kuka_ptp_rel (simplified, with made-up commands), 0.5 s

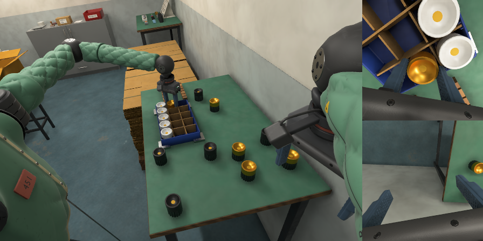R joints 112 67 -93 115 -75 102 -131, 654 -378 319, 0 0 -100, 0 100 0, 110. L joints 95 66 -102 114 88 -82 77, 693 381 61, 0 0 -100, -49 87 0, 49. Torso joints 581. Base. Camera 396 -490 638, 29 74 -61, 89 -44 -12

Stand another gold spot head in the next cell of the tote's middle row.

L: PTP_REL {A1 0.45, A2 0.05, A3 0.51, A4 0.07, A5 0.53, A6 -0.82, A7 -0.05}
L: GRIP(68.1)
